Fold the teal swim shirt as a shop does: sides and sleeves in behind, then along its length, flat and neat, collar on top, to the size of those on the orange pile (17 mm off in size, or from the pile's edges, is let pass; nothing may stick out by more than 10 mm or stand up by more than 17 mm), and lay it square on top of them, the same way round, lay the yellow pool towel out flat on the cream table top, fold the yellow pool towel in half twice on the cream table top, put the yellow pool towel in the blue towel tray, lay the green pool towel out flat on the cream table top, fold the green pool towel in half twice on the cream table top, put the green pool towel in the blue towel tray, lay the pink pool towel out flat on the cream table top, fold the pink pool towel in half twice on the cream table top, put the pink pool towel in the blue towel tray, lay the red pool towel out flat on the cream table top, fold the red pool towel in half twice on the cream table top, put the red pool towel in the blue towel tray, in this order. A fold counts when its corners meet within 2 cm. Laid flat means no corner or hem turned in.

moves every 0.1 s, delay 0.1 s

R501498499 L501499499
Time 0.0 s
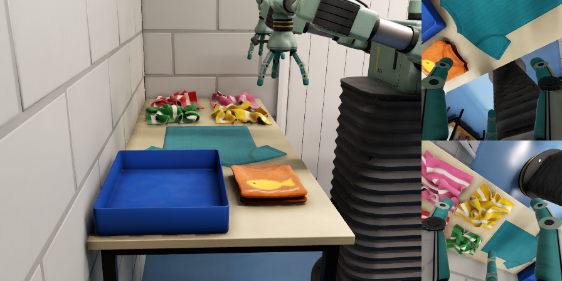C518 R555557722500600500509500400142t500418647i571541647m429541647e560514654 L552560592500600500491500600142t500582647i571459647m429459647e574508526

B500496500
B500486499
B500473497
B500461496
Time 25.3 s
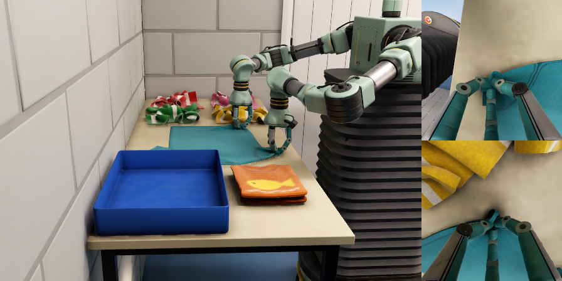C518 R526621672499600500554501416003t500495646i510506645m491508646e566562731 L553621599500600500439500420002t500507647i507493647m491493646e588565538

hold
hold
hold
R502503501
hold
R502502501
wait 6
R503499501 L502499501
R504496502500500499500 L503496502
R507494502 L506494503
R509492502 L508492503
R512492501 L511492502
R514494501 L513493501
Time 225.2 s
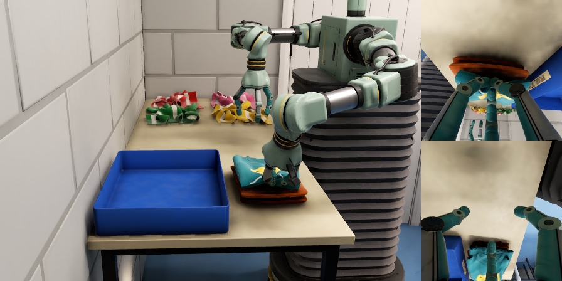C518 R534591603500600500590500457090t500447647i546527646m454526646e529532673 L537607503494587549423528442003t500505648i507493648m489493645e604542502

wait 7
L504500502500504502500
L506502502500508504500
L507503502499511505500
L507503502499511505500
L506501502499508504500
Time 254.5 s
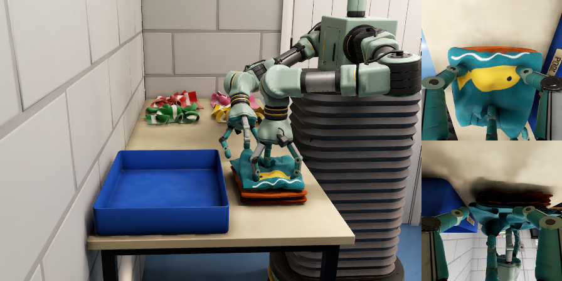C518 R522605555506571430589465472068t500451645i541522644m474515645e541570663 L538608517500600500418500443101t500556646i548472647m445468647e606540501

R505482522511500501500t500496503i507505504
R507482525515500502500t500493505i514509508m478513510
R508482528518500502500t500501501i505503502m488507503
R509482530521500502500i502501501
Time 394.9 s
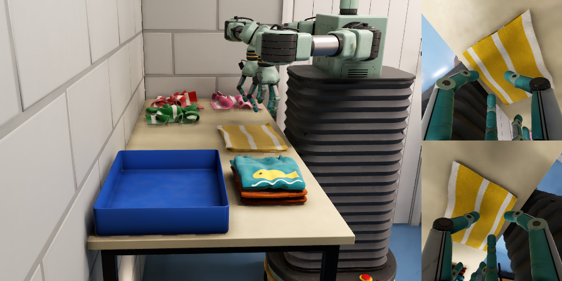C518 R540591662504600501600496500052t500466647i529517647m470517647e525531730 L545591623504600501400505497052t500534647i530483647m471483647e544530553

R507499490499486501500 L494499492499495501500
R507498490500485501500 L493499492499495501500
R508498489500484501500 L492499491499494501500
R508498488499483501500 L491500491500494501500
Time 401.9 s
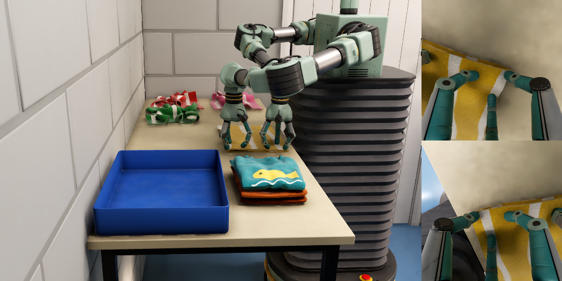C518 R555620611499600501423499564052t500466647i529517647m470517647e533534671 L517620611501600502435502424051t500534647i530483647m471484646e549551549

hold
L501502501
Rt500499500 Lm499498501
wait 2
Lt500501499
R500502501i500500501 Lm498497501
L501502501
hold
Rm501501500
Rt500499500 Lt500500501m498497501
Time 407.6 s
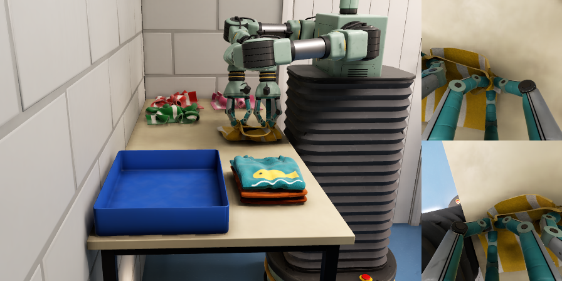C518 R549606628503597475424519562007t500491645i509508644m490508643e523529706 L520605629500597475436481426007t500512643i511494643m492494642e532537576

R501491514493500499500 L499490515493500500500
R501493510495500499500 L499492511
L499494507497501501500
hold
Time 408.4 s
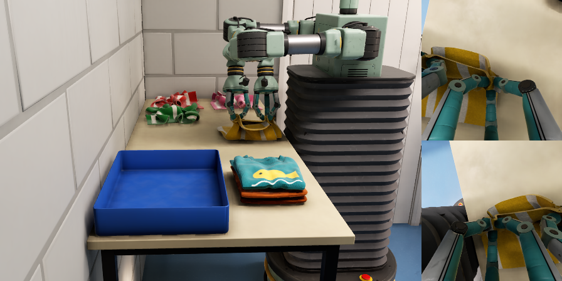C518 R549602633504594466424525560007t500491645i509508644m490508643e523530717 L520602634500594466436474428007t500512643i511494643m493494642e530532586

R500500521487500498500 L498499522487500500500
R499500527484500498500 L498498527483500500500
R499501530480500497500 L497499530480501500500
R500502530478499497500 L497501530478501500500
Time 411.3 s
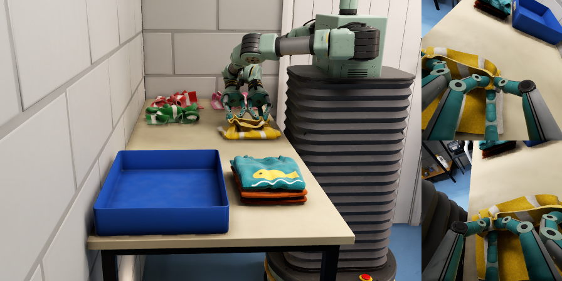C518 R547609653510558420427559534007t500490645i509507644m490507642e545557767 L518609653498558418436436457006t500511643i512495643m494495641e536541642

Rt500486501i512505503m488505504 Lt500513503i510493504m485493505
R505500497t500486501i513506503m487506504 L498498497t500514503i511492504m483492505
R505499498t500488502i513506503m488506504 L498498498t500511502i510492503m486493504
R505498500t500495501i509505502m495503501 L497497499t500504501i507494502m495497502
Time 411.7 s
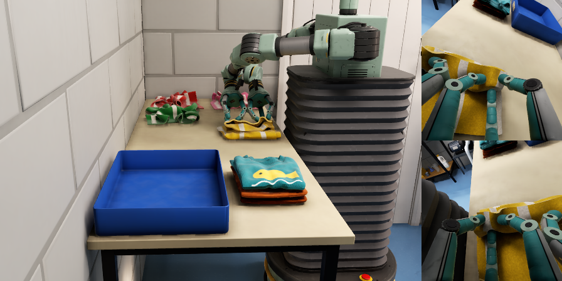C518 R548610652511559420427560534030t500476646i519511646m480512646e545557767 L517609653497558418436436457030t500524646i519489646m480488646e536541642

R506496500t500500501i506504501m500501500 L496496500t500499500i505496501m500499500
R507496501t500502500m502499499 L496495500t500498500m502501500
R507496501i499500500 L496495500t500499500i500501500
R506497500i496498499 Li498502499
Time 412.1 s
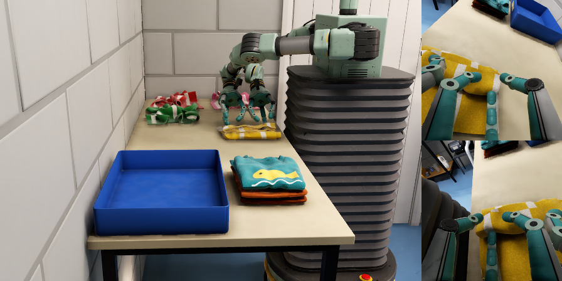C518 R549609653511558420427560534039t500474647i526515648m478513647e546558768 L516608653498558418436436457038t500525647i525485647m478487647e537540642

L499498499i497503499
hold
Ri498499500
hold
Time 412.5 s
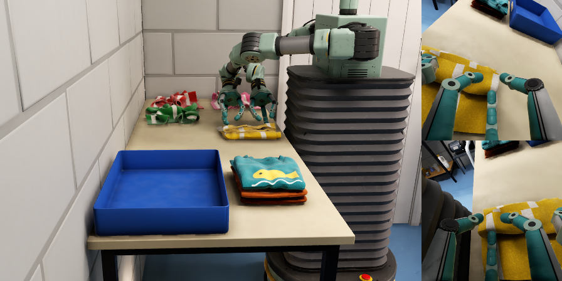C518 R550608653511559420427560534035t500475647i522513647m478513647e546558768 L515608653497558418436436457035t500525647i522487647m478487647e537540643

hold
hold
hold
R502499497 L501498498
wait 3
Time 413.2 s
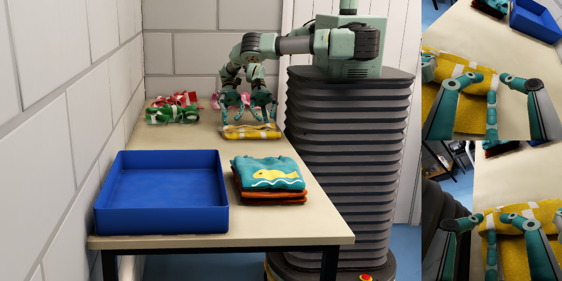C518 R550608653511559420427560534035t500475647i522512647m478513647e546558768 L515608653497558418436436457035t500525647i522487647m478487647e537540642

hold
R504491498503500500500 L500491497503499499500
R506483497506500501500 L498483496507499498500
R507474494510500502500 L496475493511499498500
R508471492514500502500 L495472491514499498500
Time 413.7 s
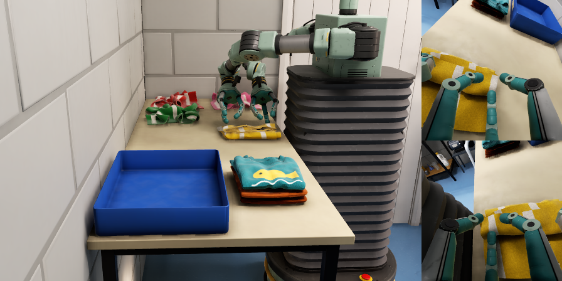C518 R551606652510561422427558536035t500475647i522512647m478513647e545557767 L514605653499561421436439454035t500525647i522487647m478487647e535538640

R507470489517500502500 L496470489517499498500
R507471488519500503500 L497471487519499499500
R506473486520500503500e466454451 L499473485520499499500e489471450
R506476485520500503500e469452447 L500475483520500500500
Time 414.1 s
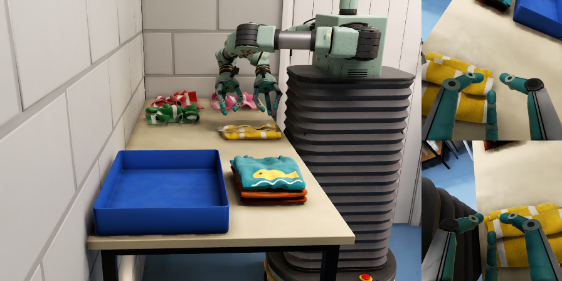C518 R553597650509574434426549546035t500475647i522512647m478513647e537548758 L513597650501574433435449443035t500525647i522487647m478487647e531531627

R505480484520500503500e473452444 L501479483519500500500
R505485484518500503500 L502483483518500500500
R504490485516500502500 L501489484516499500500
R504493487513501502500 L501493486513499501500
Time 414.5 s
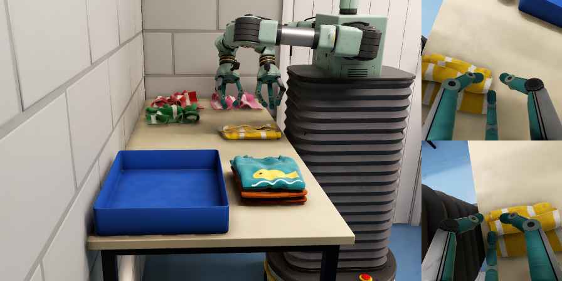C518 R554592645507587451425537555035t500475647i522512647m478513647e528534741 L513591645501586450435462434035t500525647i522487647m478487647e528524610

R502496491 L502496491
R502497495504500501500 L502497495504500501500
hold
L501498500
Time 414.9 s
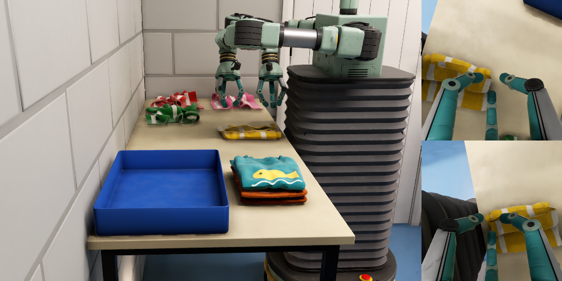C518 R554591643505591459425531558035t500475647i522512647m478513647e525527731 L513591642500591458436468430035t500525647i522487647m478487647e528525600

hold
hold
hold
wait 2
R501500500
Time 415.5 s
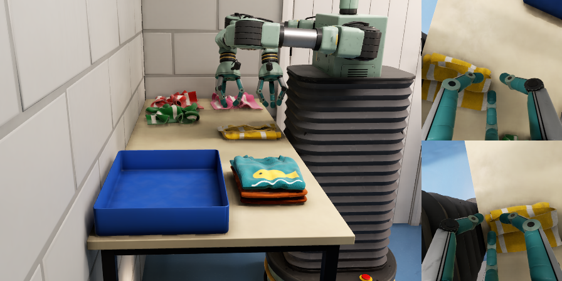C518 R554591643505591459424531558035t500475647i522512647m478513647e525527730 L513590642500591458436468430035t500525647i522487647m478487647e528525600

hold
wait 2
Rt500510500i511506500m489506500
Rt500523494i517510502m482510502
Rt500529485i520512503m479512503
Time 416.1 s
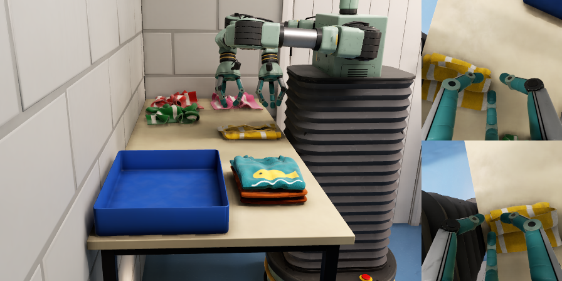C518 R554591643505591459424531558038t500479647i526515647m474515647e525527730 L513590642500591458436468431035t500525647i522487647m478487647e528525600

Rt500529481i521512501m479512501
Rt500525481i518511499m481511499
Rt500517486i515509497m485509497
hold
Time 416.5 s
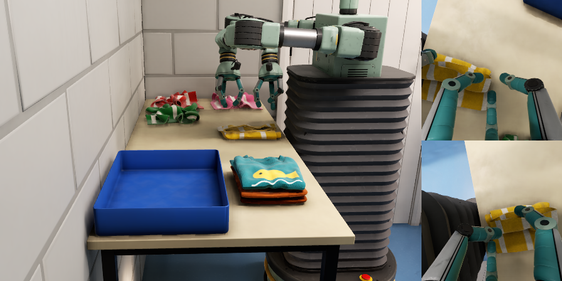C518 R554591643505591459424531558070t500514626i549529649m450529648e525527730 L513590642500591458436468431035t500525647i522487647m478487647e528525600

Rt500504495
Rt500501497
Rt500501495
hold
Rt500500496
hold
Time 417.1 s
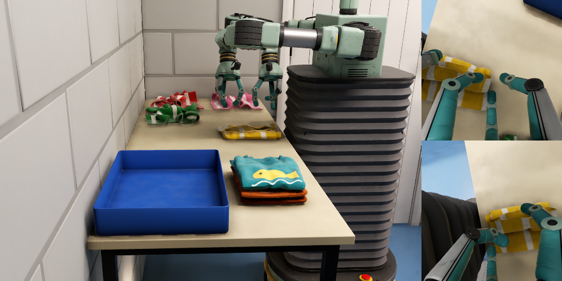C518 R554591643505591459424531558086t500522616i556533647m443533646e525527730 L513590642500591458436468431035t500525647i522487647m478487647e528525600

hold
R500499497501501499500 L501498496501500500500
R500500495502503499500 L500497493502500500500
R499501492503504499500 L500496488503500499500
R499502490504505499500t500500501 L499495485504500499500
R498503488505506499500 L499494482505500500500
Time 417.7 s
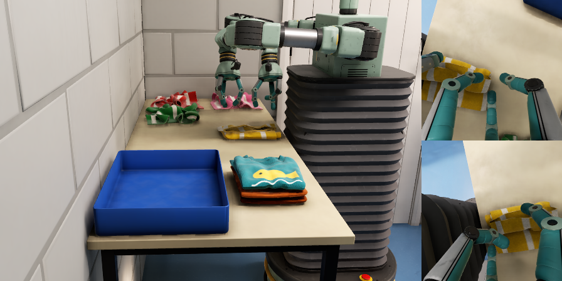C518 R554591642506592460426530560086t500521614i556533647m443533646e524527729 L513590641501591459436469430035t500525647i522487647m478487647e528525597

R498503488505508498500t500500501 L499494481505500500500
R497504487506508498500t500500502 L498494478506500500500
R497505486506509498500t500500501 L498494477506500500500
R496506486506509498500t500500498 L498494475506500500500
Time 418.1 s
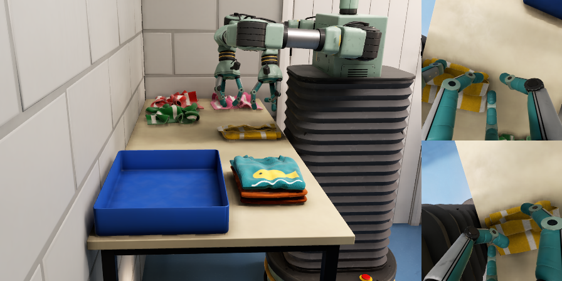C518 R553593638505594465431528567085t500521616i556533647m443533646e524527722 L512589635501593465435474428035t500525647i522487647m478487647e529525589

R496506485507510498500 L499494474506500500500
R495507486507511498500 L499494473507500499500
R494508486507512498500t500500499 L500494472507500499500
R493509488507512498500 L500495471507500500500
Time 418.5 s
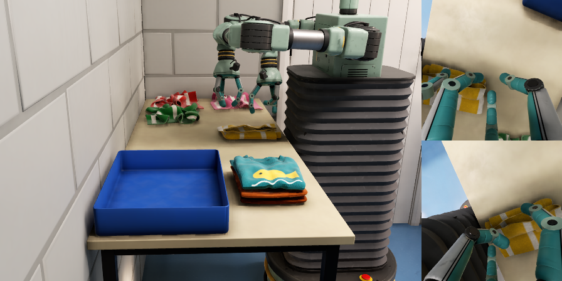C518 R551595634504596472440525576086t500521614i556533647m443533646e523527714 L511587627501596471435479427035t500525647i522487647m478487647e532525578

R493509489507512498500 L500495470507500500500
R493510491507512499500 L500496470507500500500
R493510491507512499500t500500501 L501496470507499500500
R492511493507512499500 L502497470506499500500
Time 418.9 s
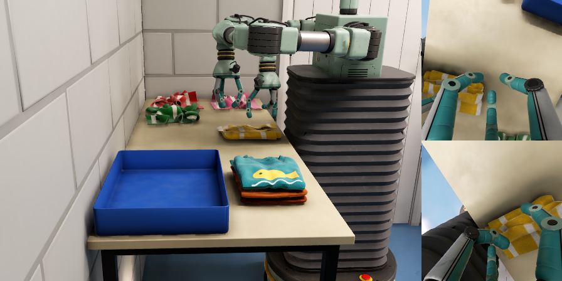C518 R548598630503598479451520585086t500521614i556533647m443533646e523528707 L510586618502598479435485425035t500525647i522487647m478487647e537526566

R491511494506512499500t500500501 L503498470506500500500
R491512496506512499500t500500501 L503499471506500501500
R491512497506512500500t500500502 L503499472506500501500
R491512497506512500500 L504499473506500501500
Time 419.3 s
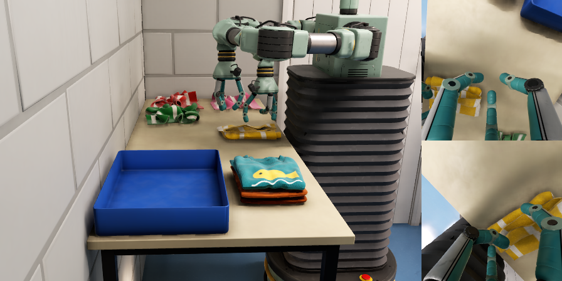C518 R545602628502599486463514592086t500522615i556533647m443533646e524529701 L511586608502599486435491424035t500525647i522487647m478487647e543528555

R491512497506512500500 L504500473505500500500
R491512497505512500500t500500498 L504501474505500500500
R491513498505511500500t500500497 L503502476505500500500
R492512499504510500500 L503502478505500501500
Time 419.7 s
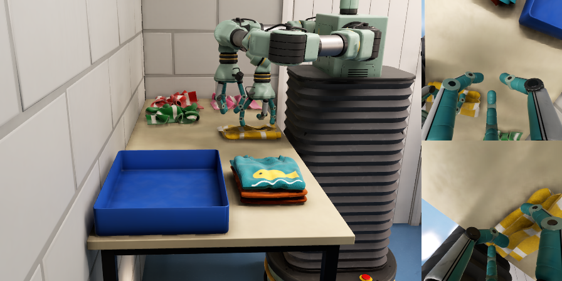C518 R542607627501600492476508597086t500522616i556533647m443533646e524531697 L511586600501600492436495424035t500525647i522487647m478487647e549529545

R492511499504509500500 L503502480504500501500
R493510499504509500500 L503501481503500501500
R494509499504508500500 L503501483503500500500
R495508500503507500500 L503501486503500500500
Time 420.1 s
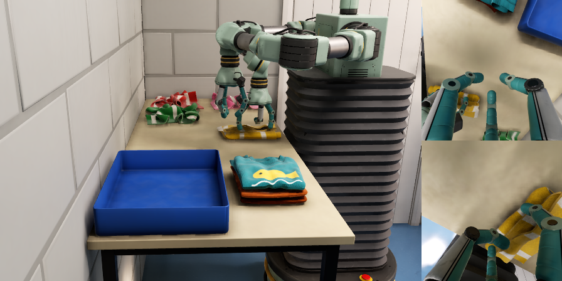C518 R539611626501600497486503599086t500522614i556533647m443533646e525533694 L512587593501600497436498424035t500525647i522487647m478487647e555531539

R495507500502505500500t500500501 L502501488
L502501493
R499502501501502501500t500500501
Rt500500501
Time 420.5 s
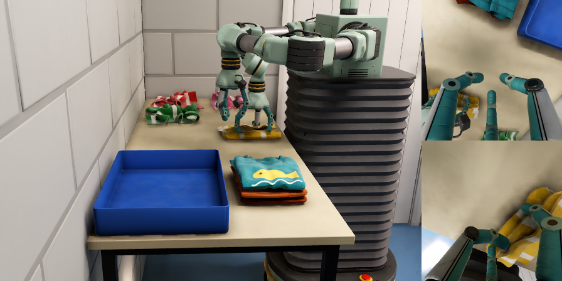C518 R537613626501600500493500600086t500522614i556533647m443533646e525535692 L512588588501600500436501424035t500525647i522487647m478487647e559532536

Rt500500502
R501498501t500500502
hold
Rt500500498
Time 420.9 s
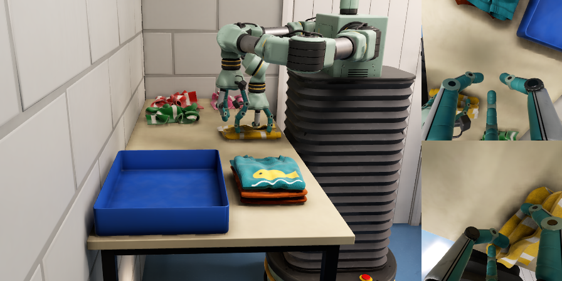C518 R537614626500600501494499600086t500521616i556533647m443533646e525535692 L513588588501600500436501424035t500525647i522487647m478487647e559532536

Rt500500497
L501498502
R501498502 L500498503
hold
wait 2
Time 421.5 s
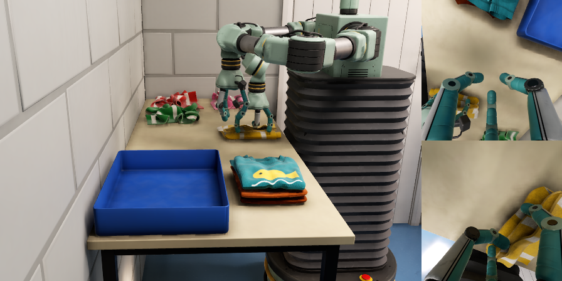C518 R537613626500600501494499600086t500522614i556533647m443533646e525534692 L512588588501600500436501424035t500525647i522487647m478487647e559532536

Rt500500501
hold
Rt500500501
R501499502t500500501
R501500504t500500502
R500500506
R500501508
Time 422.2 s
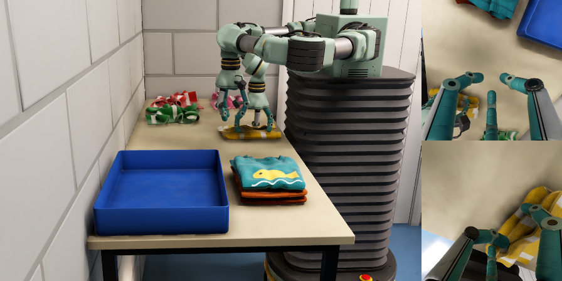C518 R537614627500600501494499600086t500522616i556533647m443533646e525534692 L512588588501600500436501423035t500525647i522487647m478487647e558532536

R500501510t500500498
R500501511t500500497
R500501512
R500501513
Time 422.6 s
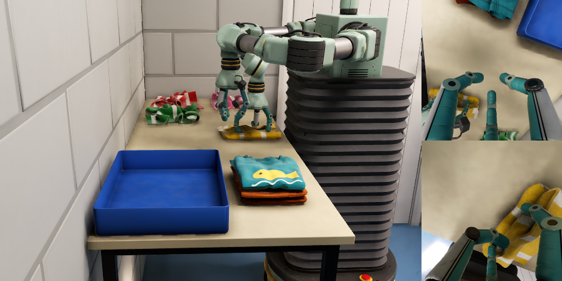C518 R537614629500600501494499600086t500522614i556533647m443533646e525535695 L512588588501600500436501424035t500525647i522487647m478487647e558532536

R500500514
R499500515
R499500516
R500500517t500500501
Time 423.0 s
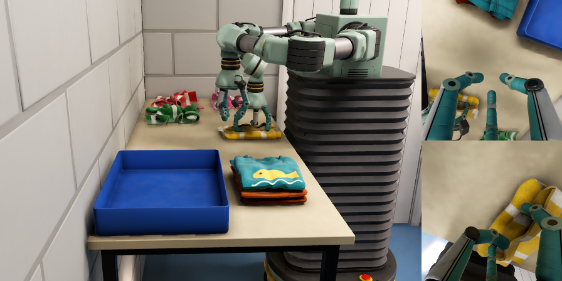C518 R536615634500600501494499600086t500522613i556533647m443533646e524535699 L512588588501600500436501424035t500525647i522487647m478487647e558532536

R500500517
R500499518t500500501
R499499518t500500501
R499499519t500500502
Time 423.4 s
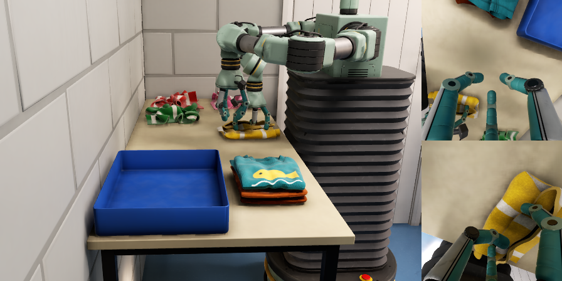C518 R536615639500600501494499600086t500522614i556533647m443533646e523534703 L512588588501600500436501423035t500525647i522487647m478487647e558532536

R499500519t500500502
R499500519
R500500519t500500498
R499500519t500500497
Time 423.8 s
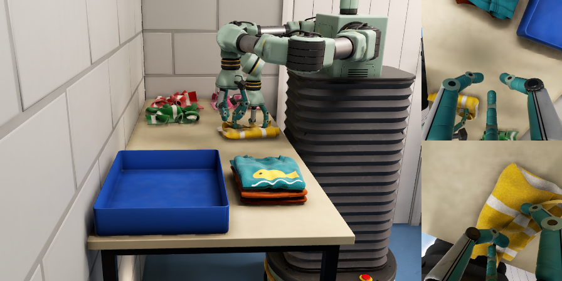C518 R535615644500600501494499600086t500522617i556533647m443533646e523534709 L512588588501600500436501423035t500525647i522487647m478487647e558532536

R500500519
R499500519
R500501518
R499501518
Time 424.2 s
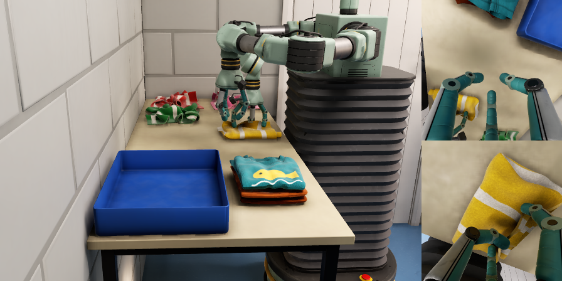C518 R535616650500600501493499600086t500522614i556533647m443533646e523534714 L512588588501600500436501423035t500525647i522487647m478487647e559532536

R500502517
R499501517t500500501
R499501516
R499500516t500500501
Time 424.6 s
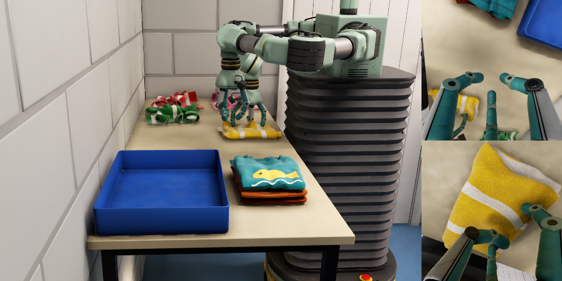C518 R535616655500600501494499600086t500522614i556533647m443533646e523534719 L512588588501600500436501423035t500525647i522487647m478487647e559532536

R500500515t500500501
R500499514t500500502
R500499513
R500499511
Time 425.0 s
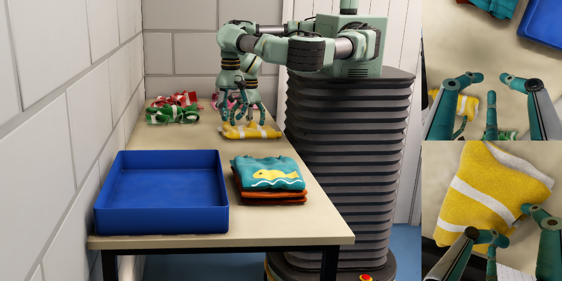C518 R534617660500600501493499600086t500522616i556533647m443533646e524533724 L512588588501600500436501423035t500525647i522487647m478487647e559532536

R500499510t500500498
R500499509
R500499508
Rt500500499
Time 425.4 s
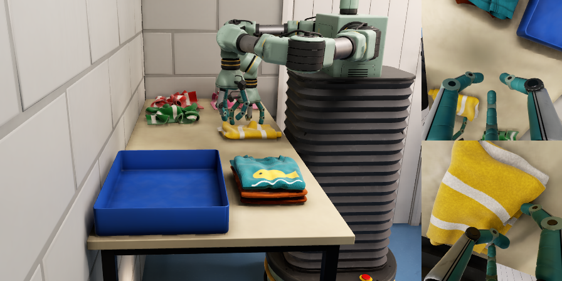C518 R534617663500600501494499600086t500522615i556533647m443533646e524533727 L512588588501600500436501423035t500525647i522487647m478487647e559532536

hold
hold
hold
R501492502500499500500t500473523i494496500m507496500
R502485504500497500500t500445533i490494500m511493500
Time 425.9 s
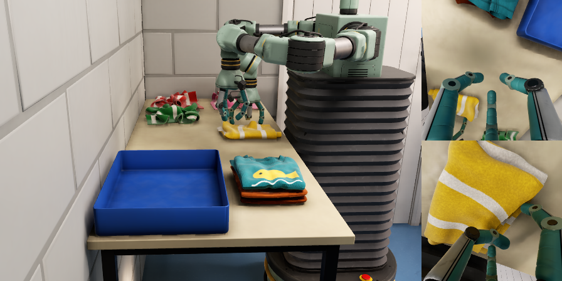C518 R534617663500600501493499600086t500522614i556533647m443533646e524533728 L512588588501600500436501423035t500525647i522487647m478487647e559532536

R503477506499495500500i490494500m511493500
R504472507499494500500i490494500m511493500
R505469509500492500500t500459502i490494500m511494500
R507469510500490500500t500470500i490494500m511494500
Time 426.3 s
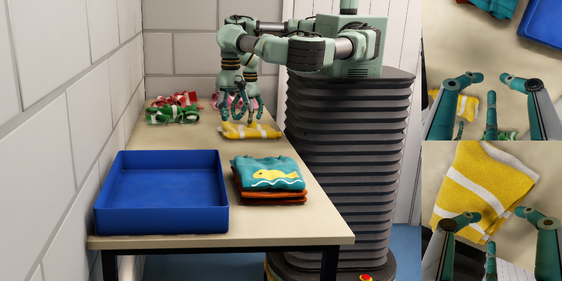C518 R534610665500600500488500599073t500468647i545526647m456525646e525529730 L512588588501600500436501423035t500525647i522487647m478487647e559532536

R509469512500487500500t500485499i490494500m511494500
R512470513500486500500t500508499i490494500m510494500
R515472513500484499500t500513499i495497500m504498500
R516475513500484500500t500511500i495497500m504498500
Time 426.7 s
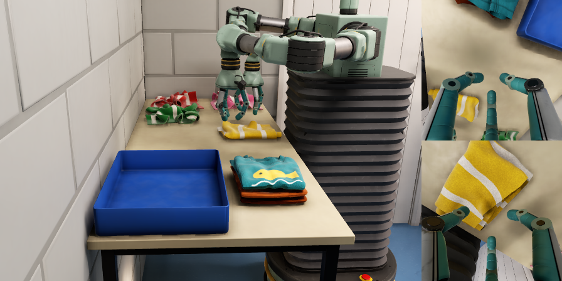C518 R537601668500600500475500597067t500450647i533519647m468518646e526521734 L512588588501600500436501423035t500525647i522487647m478487647e559532536

R517479513500484500500t500512500i496498500
R518484513500484500500t500512500
R517488511500486500500t500508498i489493496m511494497
R514491509500488500500t500502500i499500500m501499500
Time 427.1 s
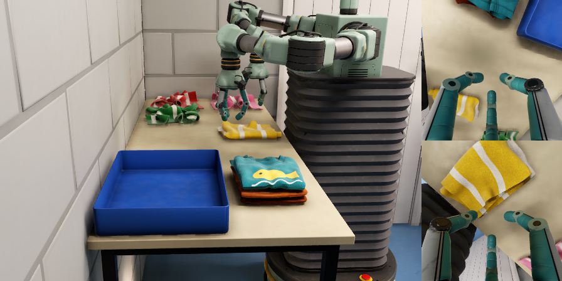C518 R542594672500600500458500591053t500464647i529517647m471517646e528514737 L512588588501600500436501423035t500525647i522487647m478487647e559532536

R510494506t500507499i492495498m508495498
Rt500501501i505503502m496502502
R503499502500498499500
Ri505503501
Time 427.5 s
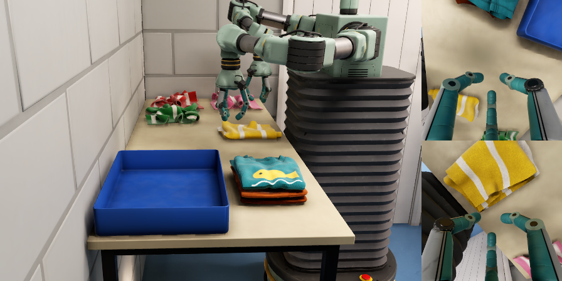C518 R545593674500600500451500587043t500469646i525514646m475514646e529512738 L512588588501600500436501423035t500525647i522487647m478487647e559532536

R501499501
Rm499501500
Rt500488500i492495500m489507500
Rt500482500i489494501
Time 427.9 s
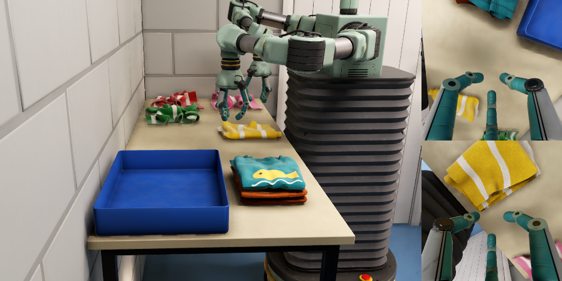C518 R545593674501600500450500587050t500467647i528516646m472516647e529512739 L512588589501600500436501423035t500525647i522487647m478487647e559532536

Ri481489492
Ri481489491
Ri481489490
Ri485491491m499500500
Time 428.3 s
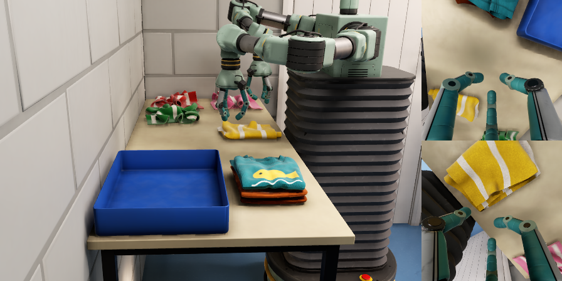C518 R545593674501600500450500587054t500450647i509505640m462522647e529512739 L512588589501600500436500424035t500525647i522487647m478487647e559532536

Ri486492491
Ri489494492
hold
Ri496498497
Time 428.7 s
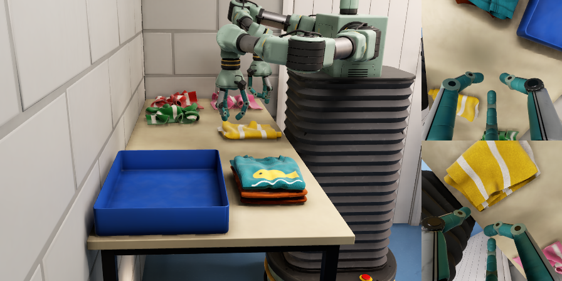C518 R545593674501600500450500587053t500449647i493496631m461522647e529512739 L512588589501600500436500423035t500525647i522487647m478487647e559532536

hold
hold
R502499498501499501500 L501498505500499500500
R503500495501497501500 L502498510499498499500
R504501492501496501500 L502499515499497499500
